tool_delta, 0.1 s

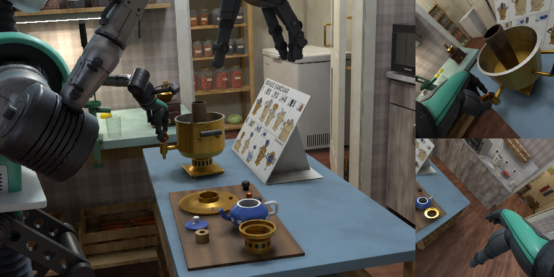R 65 79 752, 0 100 0, 91 -1 42, 96, tips 15 -12 123, 21 106 124, 4 106 125, -13 107 122, -28 104 102. L -168 395 1557, 1 100 6, -27 6 -96, 9, tips 15 -30 124, 15 -64 125, 6 -43 74, -10 -40 66, -22 -39 59. Base. Camera 546, -1 26 97, 100 5 0

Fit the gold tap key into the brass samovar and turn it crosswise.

L500500500500500500495t500496500i500504500m500500500r500500500l500500500 B500500500
